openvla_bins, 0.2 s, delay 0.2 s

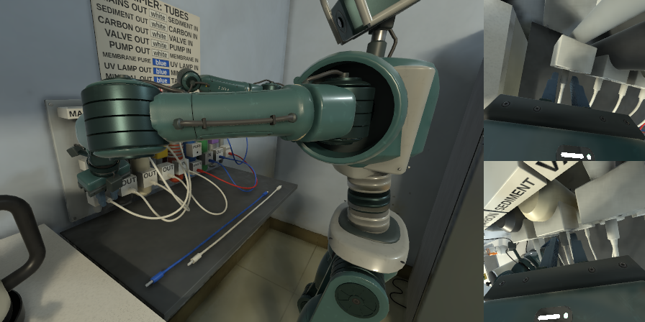R -288 -85 721, -60 78 15, 47 20 86, 24. L -378 105 639, -30 72 63, 51 -43 74, 24. Base. Camera 427, 4 -95 -30

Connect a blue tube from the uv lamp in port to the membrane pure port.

141 123 122 127 131 128 56 138 123 118 127 126 126 57 128 128 128
